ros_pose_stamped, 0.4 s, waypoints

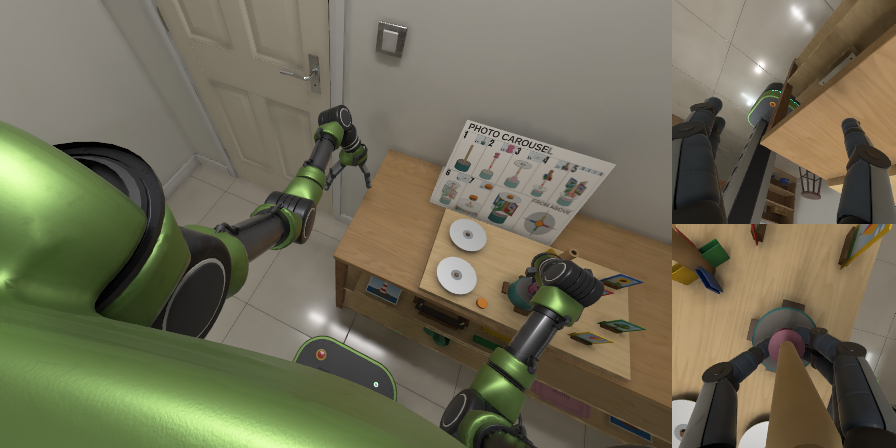R 543 -378 101, 8 -34 -94, -94 -35 4, 17, tips 0 -17 145, 12 17 147, -12 18 146. L 638 251 98, -30 -2 -95, 53 -84 -15, 126, tips 0 75 145, 12 -74 147, -12 -74 147. Base. Camera 94 29 870, 44 22 -87, 44 -90 0
right_pose: {position: {x: 0.5435, y: -0.3782, z: 0.1011}, orientation: {x: 0.809, y: -0.560, z: 0.133, w: 0.118}}
right_gripper: {position: 0.0172}
right_thumb: {thumb_x: 0.0000, thumb_y: -0.0167, thumb_z: 0.1454}
right_index: {index_x: 0.0115, index_y: 0.0170, index_z: 0.1469}
right_middle: {middle_x: -0.0115, middle_y: 0.0182, middle_z: 0.1462}
left_pose: {position: {x: 0.6378, y: 0.2509, z: 0.0977}, orientation: {x: -0.947, y: -0.283, z: 0.147, w: 0.035}}
left_gripper: {position: 0.1261}
left_thumb: {thumb_x: 0.0000, thumb_y: 0.0752, thumb_z: 0.1454}
left_index: {index_x: 0.0115, index_y: -0.0741, index_z: 0.1465}
left_middle: {middle_x: -0.0115, middle_y: -0.0741, middle_z: 0.1465}
base: {forward: 0.0000, left: 0.0000, turn_left: 0.000}

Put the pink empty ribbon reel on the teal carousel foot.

right_pose: {position: {x: 0.5432, y: -0.3780, z: 0.0981}, orientation: {x: 0.809, y: -0.559, z: 0.135, w: 0.118}}
right_gripper: {position: 0.0019}
right_thumb: {thumb_x: 0.0000, thumb_y: -0.0125, thumb_z: 0.1433}
right_index: {index_x: 0.0115, index_y: 0.0139, index_z: 0.1454}
right_middle: {middle_x: -0.0115, middle_y: 0.0156, middle_z: 0.1456}
left_pose: {position: {x: 0.6378, y: 0.2510, z: 0.0976}, orientation: {x: -0.947, y: -0.283, z: 0.147, w: 0.035}}
base: {forward: -0.0001, left: 0.0001, turn_left: 0.001}
